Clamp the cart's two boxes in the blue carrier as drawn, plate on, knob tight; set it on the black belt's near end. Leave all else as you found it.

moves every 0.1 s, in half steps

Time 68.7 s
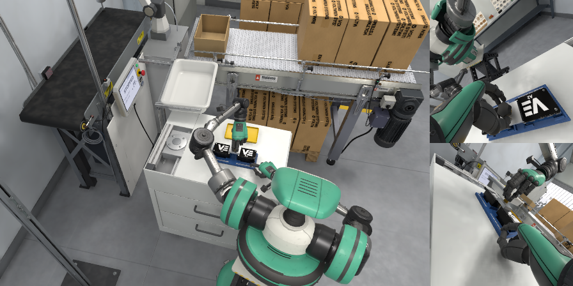C551 R558858486483594529452466581000t532578595i529610621m505540564r490537558l478537554e652825409 L528834515500600500504500600033t515477624i524429625m506429625r490457556l478458551e488777473

Li500494500m500494500r500501504l500501503
Lt500505500r501503505l501502506
Lr500501506l500501504
Lm500499500r500500504l500500503
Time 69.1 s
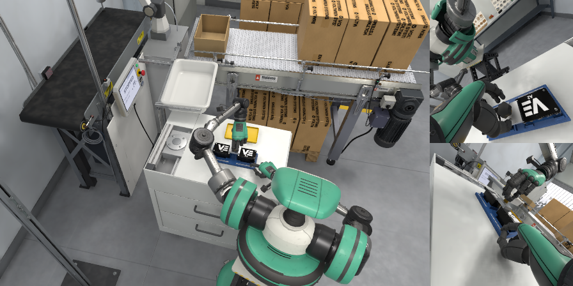C551 R558858486483594529452466581000t532578595i529610621m505540564r490537558l478537554e652825409 L528834515500600500504500600045t515484624i524424625m506424625r490460562l478460556e488777473

Lr500499503l500500502
Lr500500502
Lr500500502
Ll501500501
L500500500500490500500r500500501
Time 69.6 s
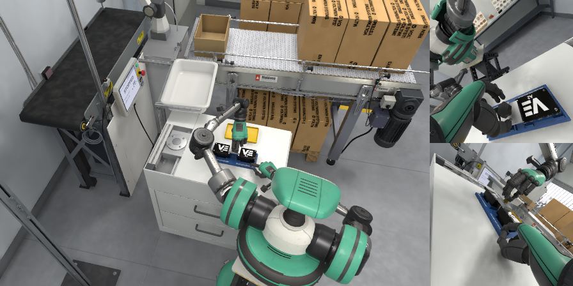C551 R558858486483594529452466581000t532578595i529610621m505540564r490537558l478537554e652825409 L528834515500600500504500600045t515484624i524424625m506423625r490459565l479460559e488777473

L500500500500464500500
L498500500500436500500l500501501
L498500500500410500500e449508470
L498500500500394500500
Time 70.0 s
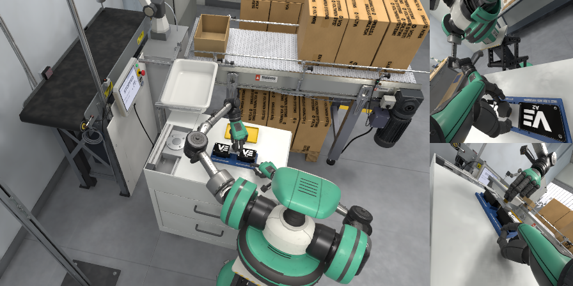C551 R558858487483594529452466581000t532578595i529610621m505540564r490537558l478537554e652825409 L528834515500600500454500589045t515484624i524424625m506423625r490460566l479461560e482778469

L500498500502388500500
L500500500502386500500
L500498500500386498500
L500500500500386498500
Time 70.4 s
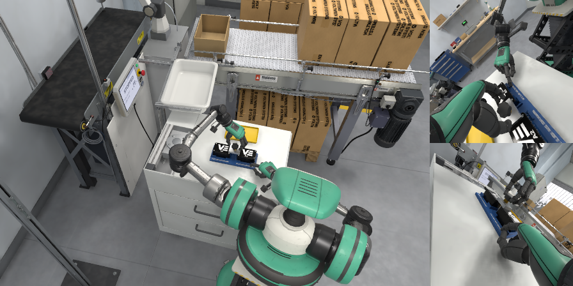C551 R558858486483594529452466581000t532578595i529610621m505540564r490537558l478537554e652825409 L528834515499600499404500527045t515484624i524424625m506423625r490460566l478461560e466784456

L500500500502386498500
L500498500502388500500e453542418
L500498500502390500500
L502498500502392498500
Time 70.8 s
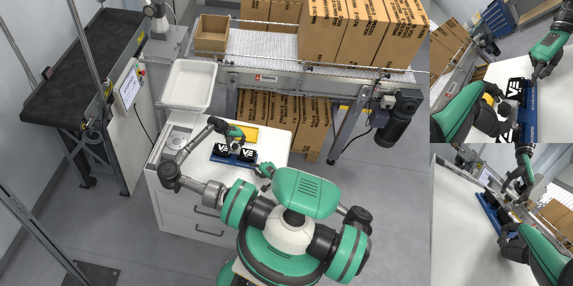C551 R558858486483594529452466581000t532578595i529610621m505540564r490537558l478537554e652825409 L528834515500600499414499450046t515484624i524424625m506423625r490460566l478461560e456792441

Ri500497501 L502500500502394500500e484516462
L502498500502396500500
L502498500502394500500
L500500500502392502500
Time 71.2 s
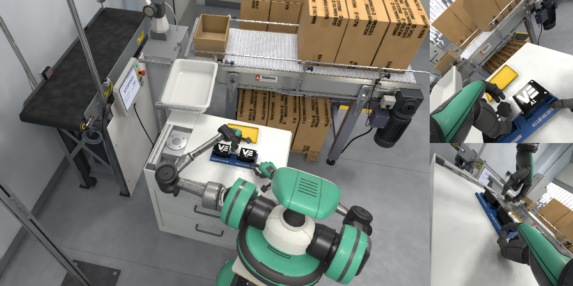C551 R558858486483594529452466581000t532578595i529610621m505540564r490537558l478537554e652825409 L528834515501600499472499404046t515484624i524424625m506423625r490460566l478461560e455793437

L500498502502390502500
L500498502501388504500
L502500502501386504500
L502498502501388504500t500497500i500502500m500502500e569458595
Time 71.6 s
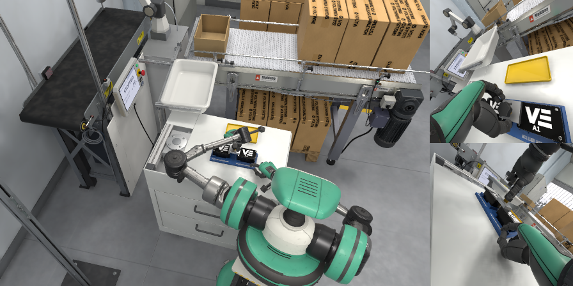C551 R558858486483594529452466581000t532578595i529610621m505540564r490537558l478537554e652825409 L528834515502600500550499413045t515484624i524424625m506423625r490460566l478461560e462787451

L500498502501398504500t500492500i500508500m500508500
L500496502501414504500t500488500i500512500m500512500
L500500500499448504500t500497500i500501500m500501500e539480537
Lt501490498i499503499m500503499r500500498l500500498
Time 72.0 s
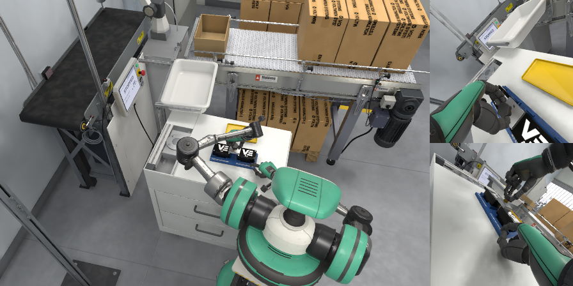C551 R558858487483594529452466581000t532578595i529610621m505540564r490537558l478537554e652825409 L528833515500600501586500449032t514477625i524431625m506430625r490460566l478461560e474781463

L500498500500496502500t503480494i498508497m500507496r500500497l501500497
Lt503472491i498513497m500512496r500500497
Lt503474491i499511497r500500497l501499497
L498498500500504500500t503473491i499513497m499512496r500500497
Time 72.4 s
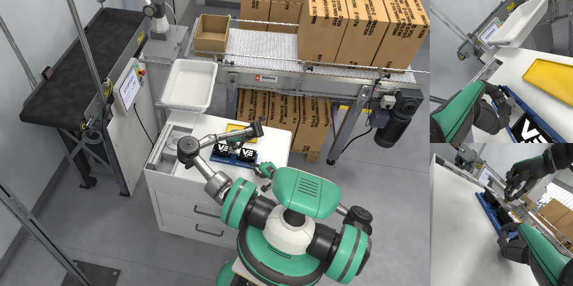C551 R558858486483594529452466581000t532578595i529610621m505540564r490537558l478537554e652825409 L528834515500600500586501449027t514474624i523432625m507432624r490460563l479461556e474780464

L498500500500526500500r500500497l501499498
L498500500498556500500r500500497l500500498
Ri499496501 L500500500498586498500l500500498
L500502500498608498500r500499497l500500498
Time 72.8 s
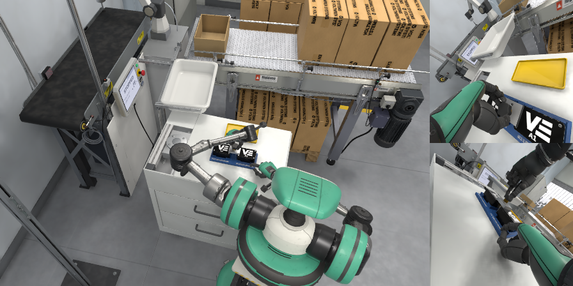C551 R558858486483594529452466581000t532578595i529610621m505540564r490537558l478537554e652825409 L528833515500600500555500416026t515474624i524433625m506432624r490460559l479460553e467783457

L500502500500620498500e432546403
L500502498500622500500
Ri499496502 L500502498500618498500r499499499l500499499e462542422
L500502500500612498500
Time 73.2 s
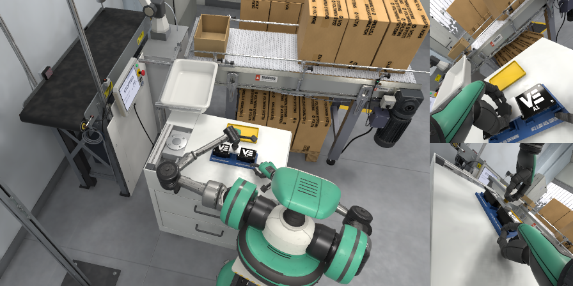C551 R558858486483594529452466581000t532578595i528610621m505540564r490537558l478537554e652825409 L528833515499600500473499404026t515474624i524432625m506432624r490458557l479459552e456792440

L500502498500608498500
L500502500498606498500t501474491r500499499l500499499e499506496
L500502500498606498500
Ri500496501 L500502500498608498500
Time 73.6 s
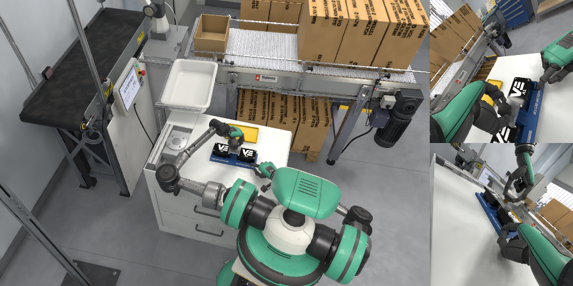C551 R558858486483594529452466581000t532578595i528610621m505540564r490537558l478537554e652825409 L528834515499600500414499449026t515474624i524432625m506432624r490458556l478458551e455793438

L500502500498612498500
L500502500498616498500
L500502500498620500500
L500502500498622500500
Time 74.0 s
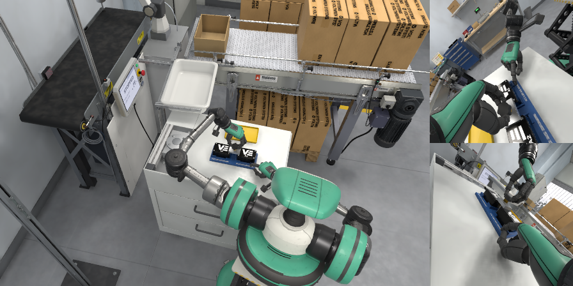C551 R558858486483594529452466581000t532578595i529610621m505540564r490537558l478537554e652825409 L528834515500600501404500529026t515473624i524432625m506432624r490457556l478458551e463786452

L500500500498622500500e579456587
L500500500498622500500
L500500500498620502500e584468566
L502500498498612502500
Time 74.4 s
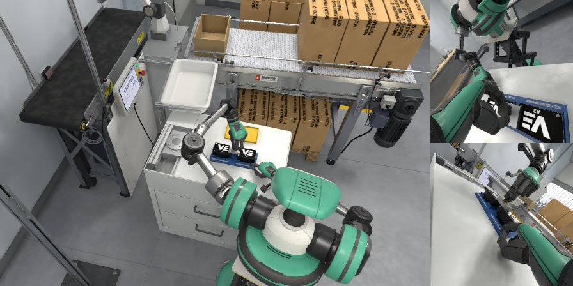C551 R558858486483594529452466581000t532578595i529610621m505540564r490537558l478537554e652825409 L528834515500600500460500592026t514474624i524432625m506432624r490457556l478458551e479779467

L502500500498598502500
Ri500496502 L500500498498570502500t501475491m500510496r500499500
L500500498500542502500t501482495i499509498m500508498e522490511
Ri499496502 L500500498500520500500t500495499i500503499m500502499r499500500
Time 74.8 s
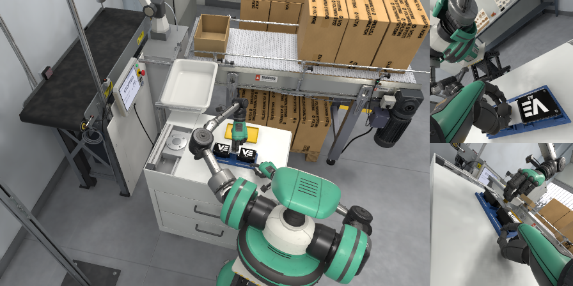C551 R558858487483594529452466581000t532578595i529610622m505540564r490537558l478537554e652825409 L528834515500600500503500600027t514474624i524432625m506432625r490457556l478458551e487777473

Lt500501500i500499500m500499500r500501500
Lt500501500i500498500m500499500
Lt500501500i500498500m500498500
Lt500501500i500497500m500497500
Lt500506500i500494500m500494500r500501502l500501501
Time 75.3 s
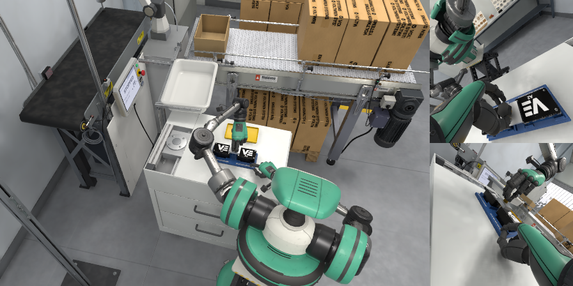C551 R558858486483594529452466581000t532578595i529610622m505540564r490537558l478537554e652825409 L528834515500600500504500600033t514477624i524429625m506429625r490458556l478458551e488777473

Lt500508499i500494500m500494500r500501504l500501504
Lt501506500l501502506
Ri499497501 Lt501502500r500501506
Lr500501505l500500503
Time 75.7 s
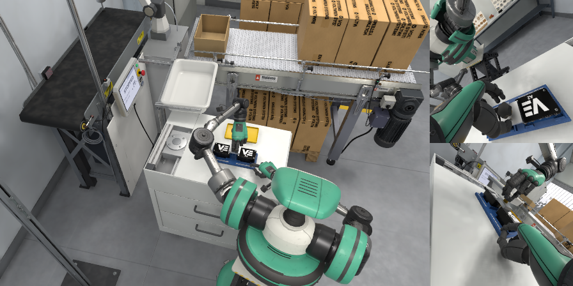C551 R558858486483594529452466581000t532578595i529610622m505540564r490537558l478537554e652825409 L528834515500600500504500600045t515484624i524424625m506424625r490460562l479461557e488777473

Lr500501504l500500502
Lr500500502l500500502
Li500499500r500500502l501501502
hold
Ri500496501 L502500500500494500500
L500500500500470500500
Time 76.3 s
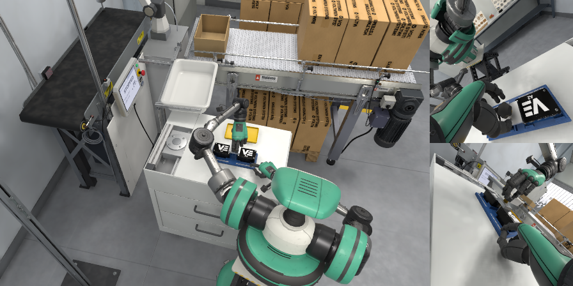C551 R558858486483594529452466581000t532578595i529610621m505540564r490537558l478537554e652825409 L528834515500600500502500600045t515483624i524423625m506424625r490460566l479461559e488777473

L500500500500442500500
L498500502500416500500
Ri499496501 L498500500500398500500e437510461
L498500500500390500500
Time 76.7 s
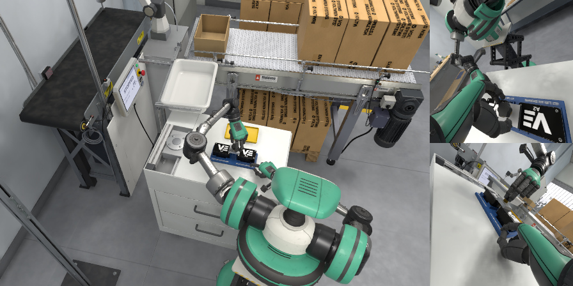C551 R558858487483594529452466581000t532578595i529610621m505540564r490537558l478537554e652825409 L528834515500600500449500586045t515483624i524423625m506424625r490460566l479461559e479779468

L500498500502388500500
L500500500502386500500
Ri499495502 L500500500502386498500
L500498500500388498500
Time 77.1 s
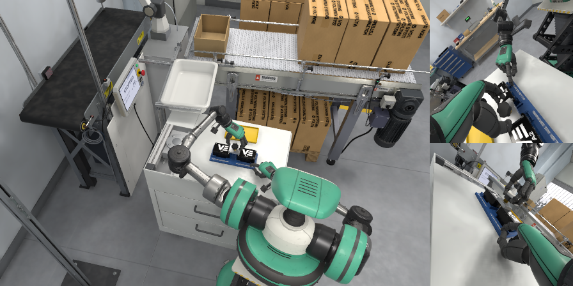C551 R558858487483594529452466581000t532578595i529610621m505540564r490537558l478537554e652825409 L528834515499600500403499522045t515483624i524423625m506424625r490460566l479461559e464785453

L500498500502388498500
Ri499496502 L500500498502390500500e461540426
L502500498502392500500
L502498500502394498500
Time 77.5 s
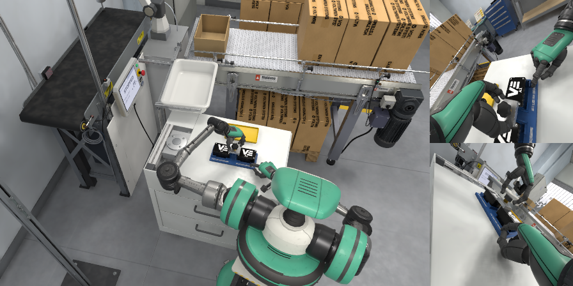C551 R558858486483594529452466581000t532578595i528610621m505540564r490537558l478537554e652825409 L528834515500600499416499446045t515483624i524423625m506424625r490460566l479461559e456793439

L502500500502396500500e493510478
L500498500502396500500
Ri500496501 L500498502502394502500
L500500502502392502500
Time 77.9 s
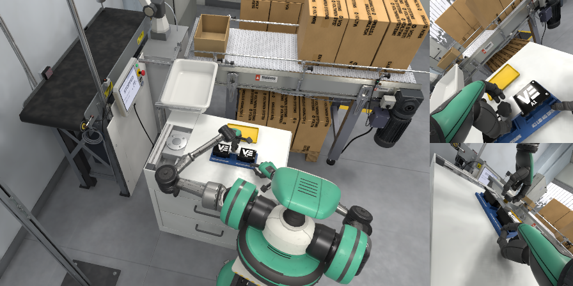C551 R558858486483594529452466581000t532578595i528610622m505540564r490537558l478537554e652825409 L528834515501600499476499403045t515483624i524423625m506424625r490460566l479461559e455793438

L502498502502390502500
L502498502501388504500
L502500502501388504500t500499500i500501500
L502498502501398504500t500493500i500506500m501506500
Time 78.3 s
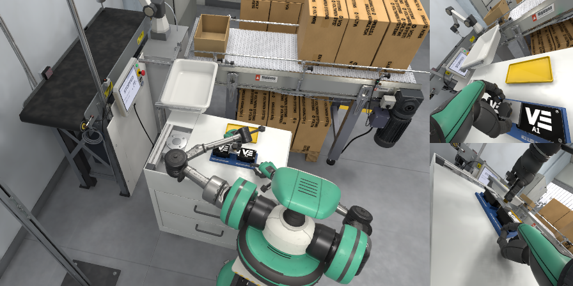C551 R558858487483594529452466581000t532578595i529610621m505540564r490537558l478537554e652825409 L528834515502600500553499415045t515483624i524423625m506424625r490460566l479461559e464785454

L500498500499410504500t500488500i500512500m501511500e563466567
L500498500499440504500t500489500m500511500
L500498500499474504500t500495499i499502500m500501500r500500499
Lt502487497i499503499m499503498r500500497l500499498
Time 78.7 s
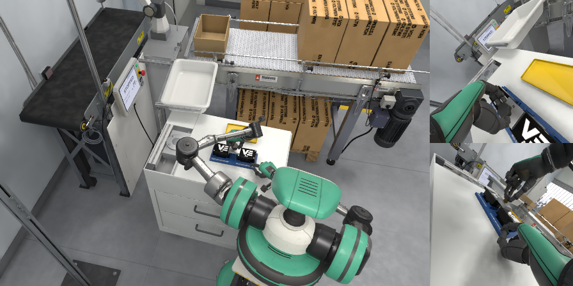C551 R558858487483594529452466581000t532578595i529610621m505540564r490537558l478537554e651825409 L528834516500600501584500446029t514476625i524432626m506432625r490460566l479461559e473781463

Lt503476492i498508497m499508496l501500497
Lt503474491i498511496m499511495r500500497l501500497
Lt503473491i498514496m500513495r500500497l501500498
L498498500500520500500m500513496r500500497l500500498
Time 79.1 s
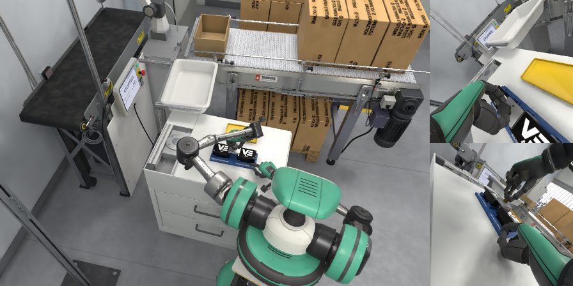C551 R558858487483594529452466581000t532578595i529610621m505540564r490537558l478537554e651825409 L528834515500600500584500446026t515473624i523432625m506432624r490460562l479461556e474781463

L498500500500550500500r500500497l500500498
L498500500500580498500r500500497l500500498
Ri499496502 L498500500498604498500l500499498
L498502500498618500500e433546405
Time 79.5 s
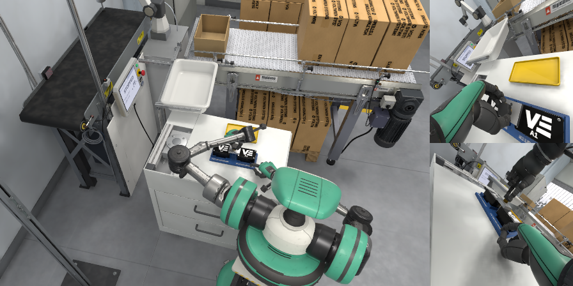C551 R558858486483594529452466581000t532578595i529610621m505540564r490537558l478537554e651825409 L528834515500600499546499411026t516474624i523432625m506433624r491460559l479460553e464785453

L500502500500622500500t501473491m500511496r500499498l500499498
L500502498500616498500e461546419
L500502500500610498500
L500502500501608496500t499474491r499499499l500499499
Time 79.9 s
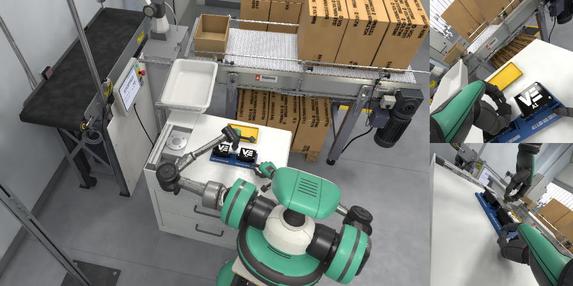C551 R558858487483594529452466581000t532578595i529610622m505540564r490537558l478537554e652825409 L528834515499600499466499406026t517474624i523432625m506433624r491459557l479459552e455793438

L498502500501606496500
Ri500497501 L500502500498606498500
L500502500498608498500i499513497r500498499
L500502500498610498500
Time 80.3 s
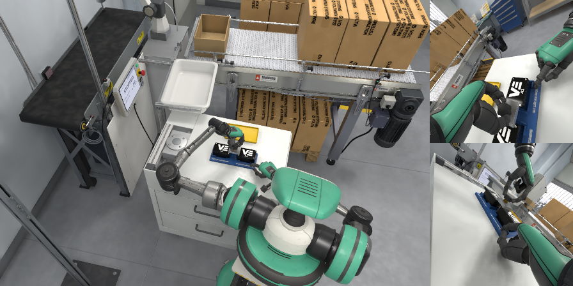C551 R558858486483594529452466581000t532578595i529610622m505540564r490537558l478537554e652825409 L528834515499600500415499447026t516474624i523432625m506433624r490459556l478458551e456792440

L500502500498614498500
L500502500498618498500t499475492i498512497
L500502502498620500500e566458589
L502500502500622500500t500477492m500511496e577456587
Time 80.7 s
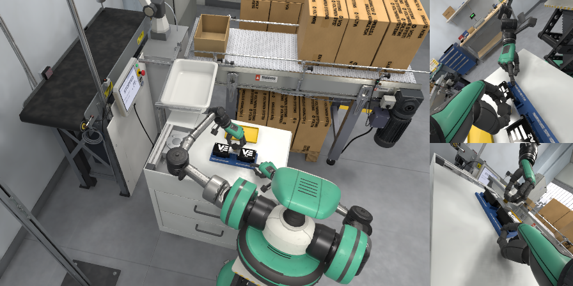C551 R558858486483594529452466581000t532578595i529610622m505540564r490537558l478537554e652825409 L528834515500600500407500536026t515473624i524433625m506432625r490457556l478458551e466784456

L502500500500622500500t500477493i498511497
L502500500498620500500m500510497e583468568
L502500500498612502500t500478493
Ri499496500 L502500500498602502500
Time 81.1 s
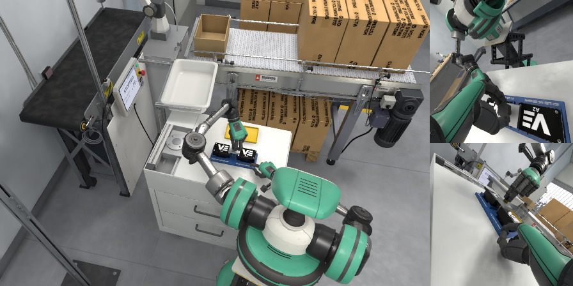C551 R558858486483594529452466581000t532578595i529610621m505540564r490537558l478537554e652825409 L528834515500600501465500594026t515474624i524433625m506432625r490457556l478458551e482778469

L502500500498576502500
L502500498498548502500t499482495i499508498m500508497
Ri499497501 L502500498500522502500t500493498i500503499m500503499
Ri500498501 L502500498500508500500t500501500i500499500m500499500
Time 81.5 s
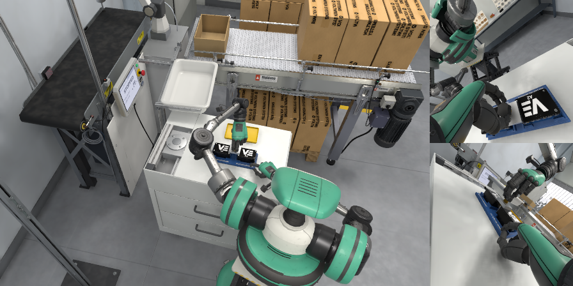C551 R558858487483594529452466581000t532578595i528610620m505540564r490537558l478537554e652825409 L528834515500600500503500600027t515474624i524432625m506432625r490457556l478458551e488777473

Lt500501500
L500500500t500501500i499498500m500498500
Ri500497502 Lt499502500i500498500m500498500
Lt499505500i500495500m500495500r500500501l500500501
Ri499495502 Lt499508500i500493500m500494500r500502504l500501504
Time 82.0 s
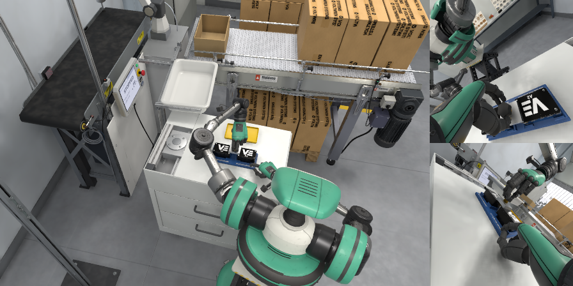C551 R558858486483594529452466581000t532578595i529610621m505540564r490537558l478537554e652825409 L528834515500600500504500600034t515478624i524429625m506429625r490457556l478458551e488777473

Lt500506500m500495500r500501504l500501503
Lt500503500m500497500r500502506l501502505
Ll500500503
Lr500500504l500500503
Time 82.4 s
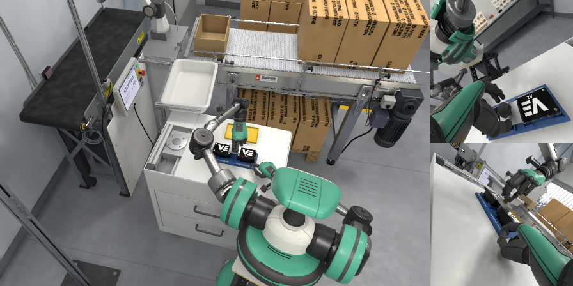C551 R558858487483594529452466581000t532578595i529609621m505540564r490537558l478537554e652825409 L528834515500600500504500600045t515484624i524423625m506424625r490460562l478460556e488777473

Lr500500502l500500502
Lr500500502
Lr500500502
Ri500497502 L500500500500498500500l501500501
L500500500500476500500r500500501e489498493
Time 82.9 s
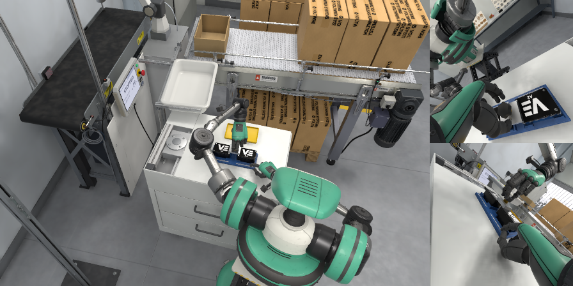C551 R558858486483594529452466581000t532578595i529610622m505540564r490537558l478537554e652825409 L528834515500600500502500600046t515484624i524423625m506423625r490459566l479460559e488777473

L500500500500446500500
Ri500497501 L500500500500416500500l500501501
Ri500498501 L500500500500398500500e439512462
L498500500500388500500
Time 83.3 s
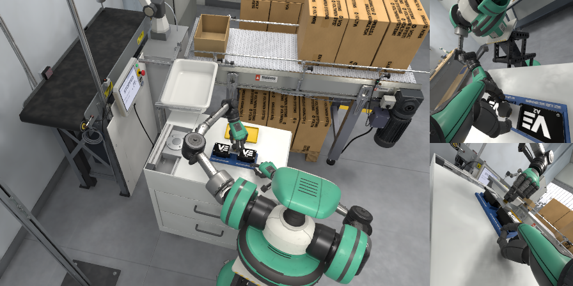C551 R558858487483594529452466581000t532578595i529610622m505540564r490537558l478537554e652825409 L528834515499600500443500582046t515484624i524423625m506423625r490460566l479461560e480779468

L498498500500386500500
L498500500502384500500
L500500500502384498500
L500500500502384498500
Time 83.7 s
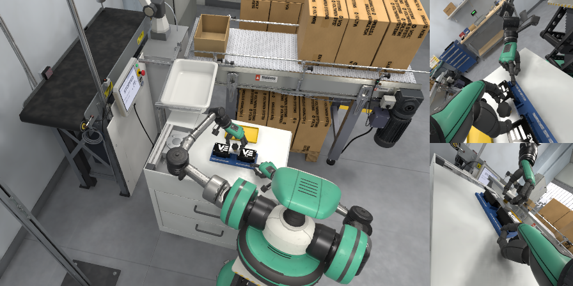C551 R558858486483594529452466581000t532578595i529610622m505540564r490537558l478537554e652825409 L528834515499600499401499513046t515484624i524423625m506423625r490460566l479461560e464785453

L500498500502386498500e451546417
L500498500502388498500
Ri499497500 L502500500502392498500
L500500500502396500500e484518460
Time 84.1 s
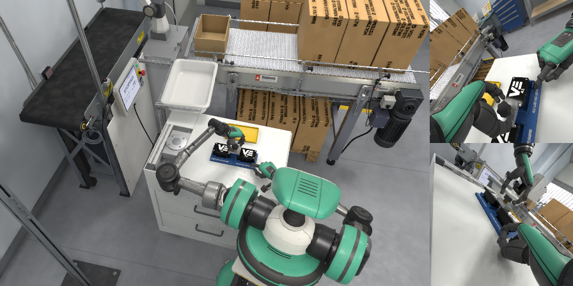C551 R558858486483594529453466581000t532578595i529610621m505540564r490537558l478537554e652825409 L528834515500600499421500438046t515484624i524423625m506423625r490460566l479461560e455793438

Ri500498500 L502500500502396500500
Ri500496500 L502498502502394500500
Ri500496501 L500498502502392502500
Ri499495501 L500498502502390502500
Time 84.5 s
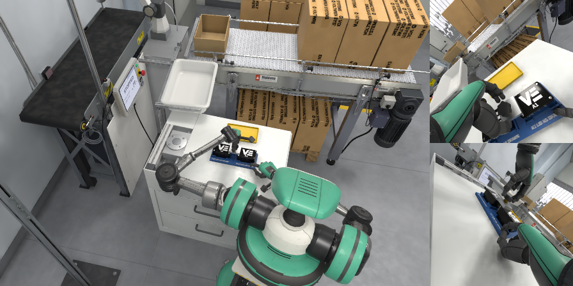C551 R558858486483594529452466581000t532578595i529610620m505540564r490537558l478537554e652825409 L528834515501600499486499401046t515484624i524423625m506423625r490460566l479461560e455792438

L502498502502386502500
L502498500501384504500
L502498502501384504500e568456597
Ri500496502 L502498502501392504500t500495500i500505500m500505500
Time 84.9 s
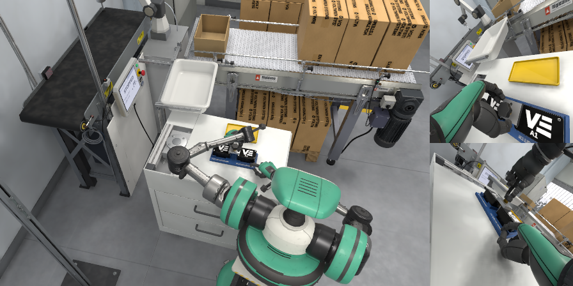C551 R558858487483594529452466581000t532578595i528609620m505540564r490537558l478537554e652825409 L528834516502600500563499422045t515484624i524423625m506423625r490460566l479461560e465785455

L500496500501404504500t500489500i500511500m500510500e568464571
Ri500496502 L500500498499428504500t500488500i500512500m500511500
L500496500499464504500t501495499i500503499m500502499l500500499
Lt502486496i499505498m500505497r500500497l501499498
